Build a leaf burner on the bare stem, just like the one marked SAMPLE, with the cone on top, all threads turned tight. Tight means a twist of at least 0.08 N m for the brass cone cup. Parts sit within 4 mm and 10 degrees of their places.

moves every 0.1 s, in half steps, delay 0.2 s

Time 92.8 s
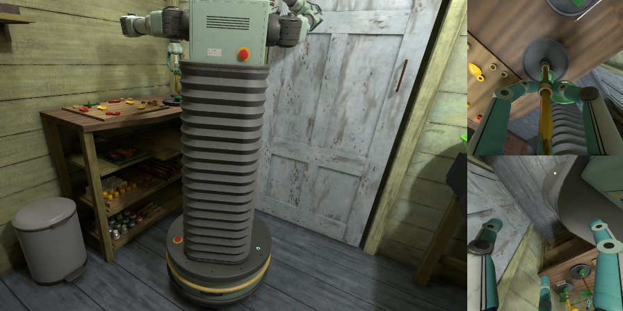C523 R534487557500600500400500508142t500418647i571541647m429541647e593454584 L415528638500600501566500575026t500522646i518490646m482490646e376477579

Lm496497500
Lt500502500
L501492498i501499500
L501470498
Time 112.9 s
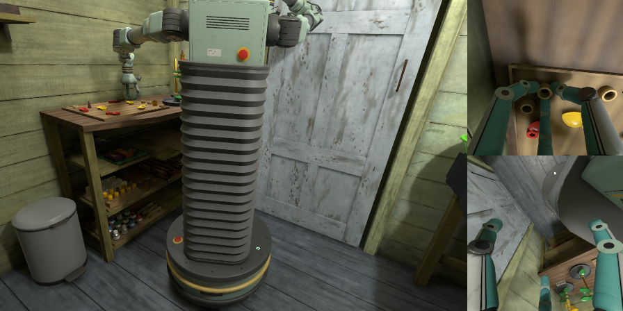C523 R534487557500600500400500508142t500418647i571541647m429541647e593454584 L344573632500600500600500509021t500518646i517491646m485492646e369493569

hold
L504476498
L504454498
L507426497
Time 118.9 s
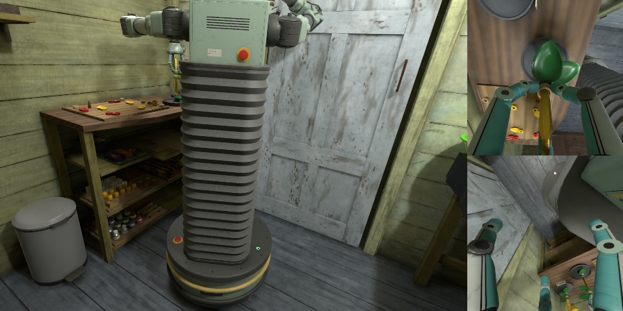C523 R535487557500600500400500508142t500418647i571541647m429541647e593454584 L415528638501600500600499509021t500518646i517491646m485491646e376477579

Lt500501500i501500500m499500500
Lt500502500i502499500m498499500
Lt500503500i502498500m497498500
L502498497t500504500i503498500m497497500
L502498497t500510500i508495500m491494500
Li507496500
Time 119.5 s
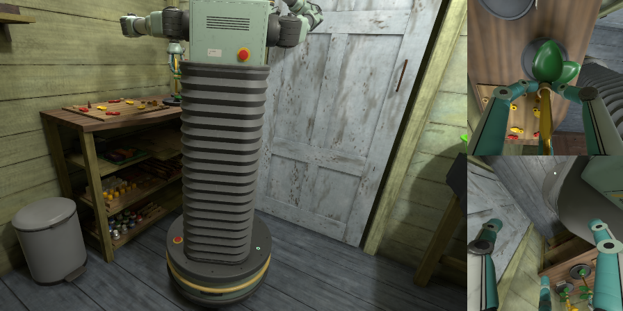C523 R534487557500600500400500508142t500418647i571541647m429541647e593454584 L414528638501600500600499509026t500521647i520489646m482490646e376477579

Lm493496500
Li502498500
L501494498
L501472498
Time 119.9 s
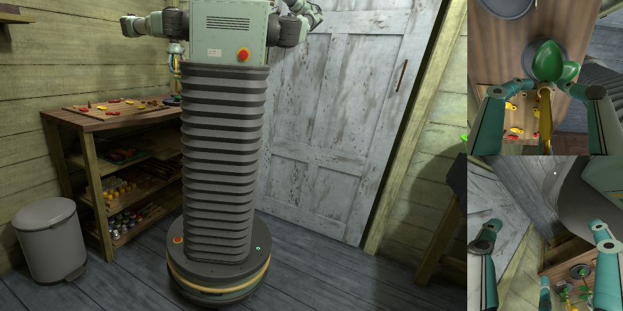C523 R534487557500600500400500508142t500418647i571541647m429541647e593454584 L415528637501600500600499509044t500530647i527485646m474485646e376477579

L502446497
L504420498
L502404497
L500398493
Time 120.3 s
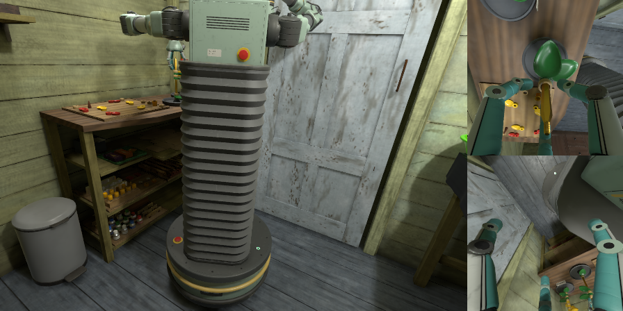C523 R534487558500600500400500508142t500418647i571541647m429541647e593454584 L414522638501600500600499509046t500531647i527484646m473484646e376475579

L494398487
L480414465
L460432440499502502500
L436462411499508502500
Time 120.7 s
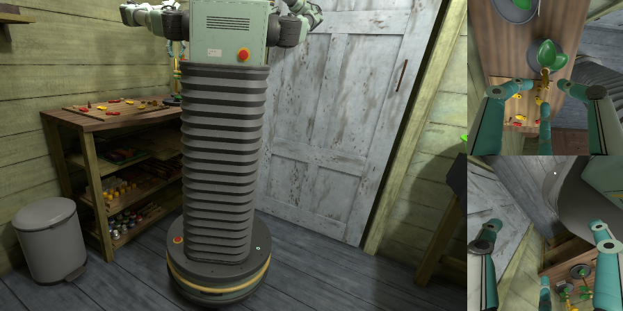C523 R534487557500600500400500508142t500418647i571541647m429541647e593454584 L414507637501600500600499509046t500531647i527484646m473484646e377464579

L422492392500516500500
L419532390500524500500
L426566397500530500500
L438596412497532501500
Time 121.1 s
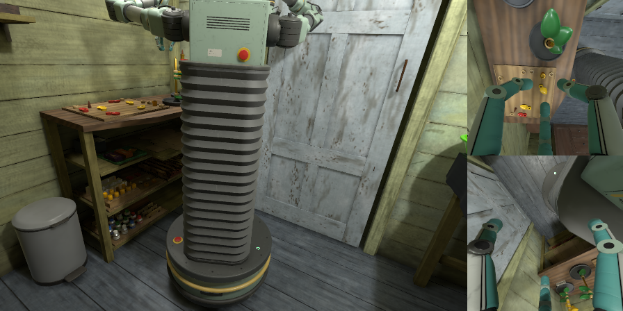C523 R535487557500600500400500508142t500418647i571541647m429541647e593454584 L402499620500600500600500503046t500531647i527484646m473484646e367461566

L448614426497532501500
L458626437499532502500
L463630443500534500500
L466634447500534500500
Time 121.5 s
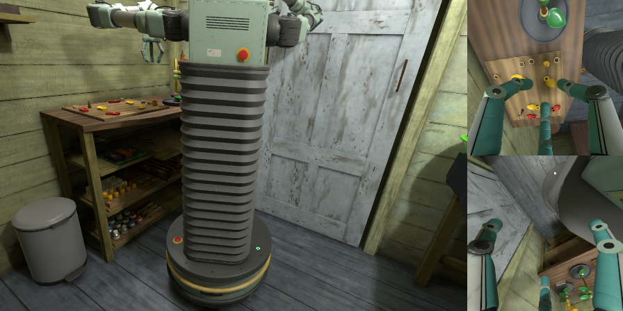C523 R534487557500600500400500508142t500418647i571541647m429541647e593454583 L390518605500600500598500482046t500531647i527484646m473484646e356471547

L466634449500532500500
L470626454501526498500
L472616458501522498500
L478596464502514501500
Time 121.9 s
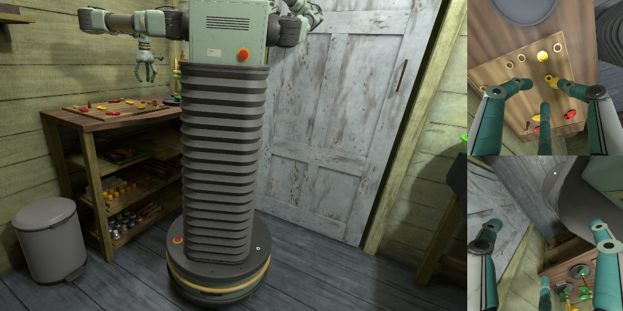C523 R534487557500600500400500508142t500418647i571541647m429541647e593454583 L383543595500600499592500462046t500531647i527484646m473484646e352478534

L482576469502508501500
L489544481
L495518490
hold
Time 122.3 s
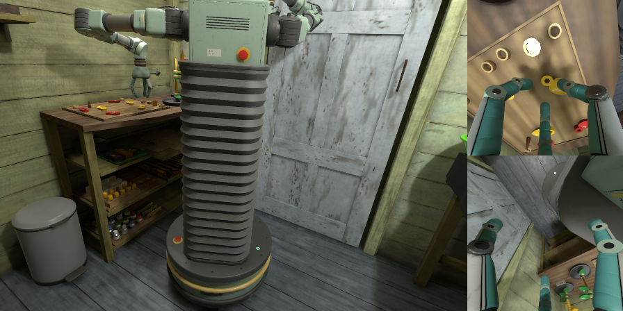C523 R534487557500600500400500508142t500418647i571541647m429541647e593454583 L379561589500600500589500454046t500531647i527484646m473484646e351480529

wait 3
L503496499
hold
hold
L503512499
L503528499500498500500
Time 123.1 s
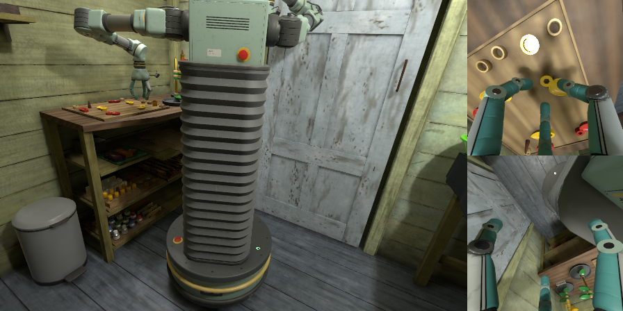C523 R534487557500600500400500508142t500418647i571541647m429541647e593454583 L378562589500600500589500454046t500531647i527484646m473484646e351480528

L503540499
L503542499
L503536499
L501528498
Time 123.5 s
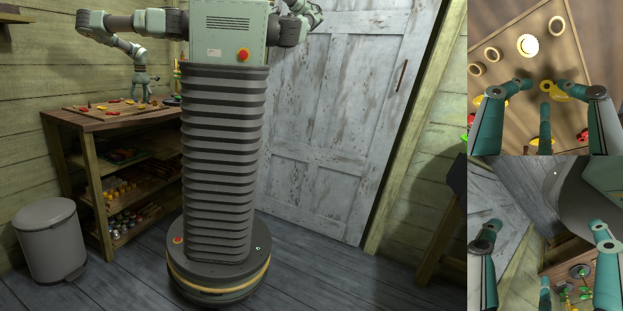C523 R534487557500600500400500508142t500418647i571541647m429541647e593454583 L378568589500600500589500455046t500531647i527484646m473484646e352481530

L501516498
hold
hold
hold
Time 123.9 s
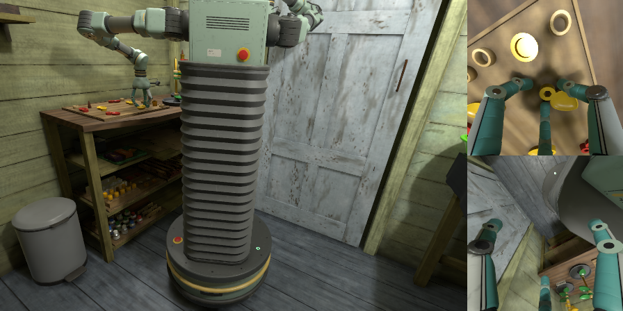C523 R534487557500600500400500508142t500418647i571541647m429541647e593454583 L378573589500600500589500455046t500531647i527484646m473484646e352482532

Lt500496500i497502500m503502500
Lt500495500i496502500m504503500
Lt500495500i496502500
Lt500495500i496502500m504502500
Lt500495500i496502500m504502500
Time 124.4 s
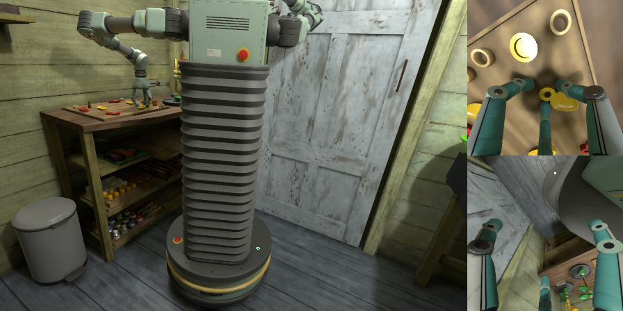C523 R534487557500600500400500508142t500418647i571541647m429541647e593454583 L378573589500600500589500455041t500528647i525486646m475486646e352482532

Lt500495500i496502500m504502500
Lt500495500i496502500m504502500
Lt500495500i496502500m504502500
Lt500501500i496503500m500501500
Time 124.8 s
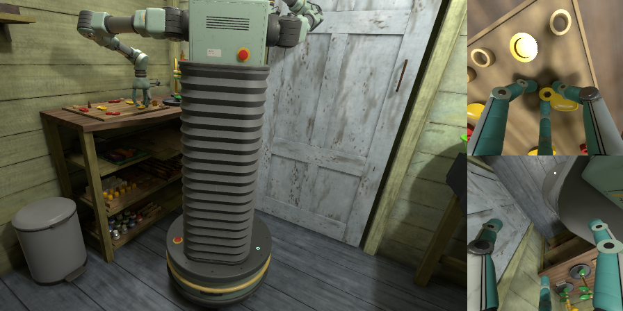C523 R534487557500600500400500508142t500418647i571541647m429541647e593454583 L378573589500600500589500455029t500521647i520488646m480488647e352482532

L501496498t500501500
Li496503500m499500499
Li496502500
Li496502500
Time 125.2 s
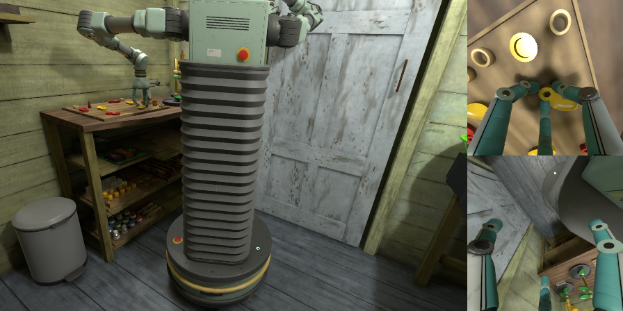C523 R534487557500600500400500508142t500418647i571541647m429541647e593454583 L378573589500600500589500455026t500521647i516491646m480489647e352482532

Li496502500
Lt500498499i499501499m501500500
Lt500494498i495503497m505503498
Lt500495498
Lt500495498i495503497m506503498
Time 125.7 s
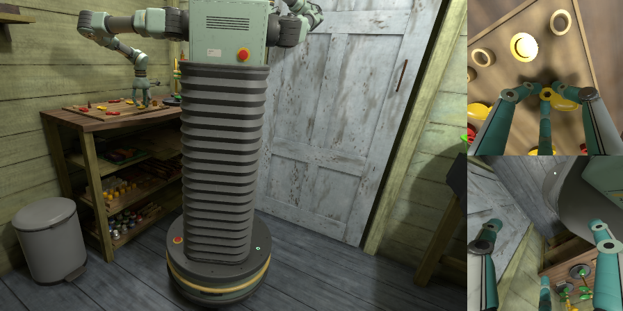C523 R534487557500600500400500508142t500418647i571541647m429541647e593454583 L378573589500600500589500455023t500521647i513493647m480488646e352482532

Lt500495498i494504497m507504498
Li493504496m507504497
Lt500494498
hold
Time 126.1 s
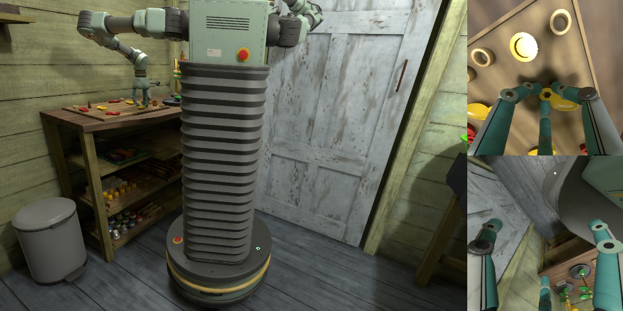C523 R534487557500600500400500508142t500418647i571541647m429541647e593454583 L378573589500600500589500455021t500519646i512493646m481489646e352482532

L501494498
L501478498
L503454499500498500500
L504426501500496500500
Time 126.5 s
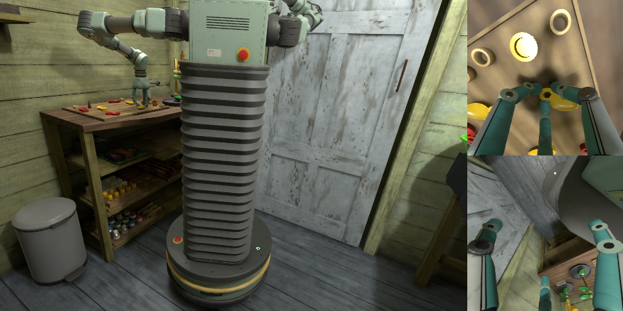C523 R534487557500600500400500508142t500418647i571541647m429541647e593454583 L378573589500600500589500455021t500519647i512493646m481489646e352482532

L507406504500488500500
L513394513500470500500i494504497m507503497
L519390522500448500500t500493497i493504497m509504497
L522400524500432500500i492505496m510505496
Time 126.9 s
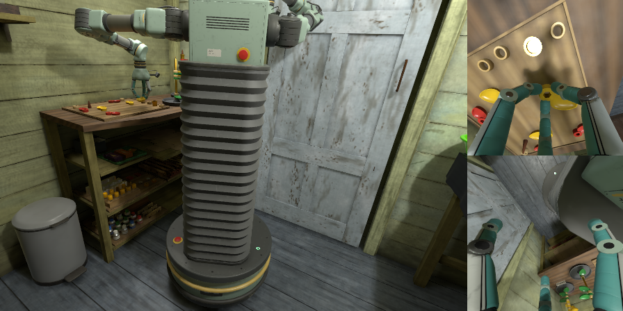C523 R534487557500600500400500508142t500418647i571541647m429541647e593454583 L379560590500600500591500459021t500519647i512493646m481489646e351480529

L522414524500426500500t500492496i491506495m510506495
L519426522500424500500
L519428522500424500500
L517430521498424499500
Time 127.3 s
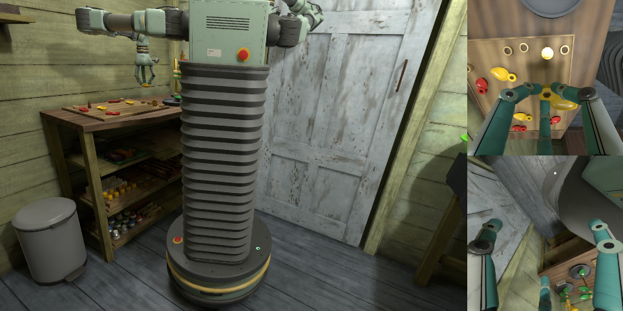C523 R534487557500600500400500508142t500418647i571541647m429541647e593454583 L382544594500600500600500495020t500519646i512493646m481489646e352478531

L519428522498424499500
Re504502501 L519430522500422500500e510482540
L520430520499422502500
L519428522499424502500
